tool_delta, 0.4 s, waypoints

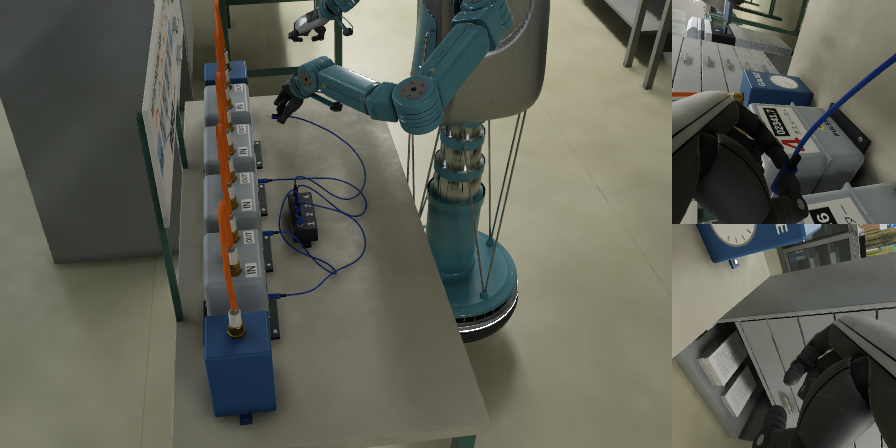R -95 1033 2147, -7 84 54, -99 0 -14, 13, tips 18 27 106, 17 67 107, 6 44 74. L -154 996 1637, -54 84 -7, 13 0 -99, 1, tips 17 -35 107, 19 -57 108, 7 -45 63. Base. Camera 1204, 0 63 78, 100 1 0

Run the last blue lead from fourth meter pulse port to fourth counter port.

R500500501500500500499t500500500i500500500m500500500 L531418505500500500499t501491496i502509494m500500500 B500500500
